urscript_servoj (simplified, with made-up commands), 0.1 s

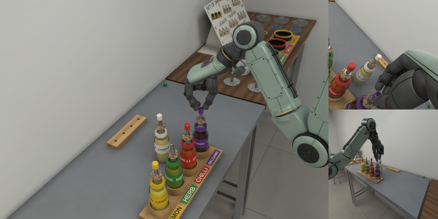R joints 7 -2 143 20 -107 -21, 448 38 228, 0 0 -100, 90 44 0, 8, tips 20 43 149, 31 70 150, 8 69 150, -13 48 79. Torso joints 763. Base. Camera -27 702 810, 56 -58 -59, -75 -66 -6
servoj([0.1276, -0.0430, 2.4898, 0.3555, -1.8658, -0.3748])
rq_move(238)
set_thumb([0.020, 0.043, 0.149])
set_index([0.031, 0.070, 0.150])
set_middle([0.008, 0.069, 0.150])
set_ring([-0.013, 0.048, 0.079])
set_torso([0.763])
set_base([0.000, 0.000, 0.0000])

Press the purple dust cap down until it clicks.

rq_move(255)
set_thumb([0.020, 0.048, 0.149])
set_index([0.031, 0.066, 0.150])
set_middle([0.008, 0.063, 0.150])
set_base([0.000, 0.000, 0.0004])
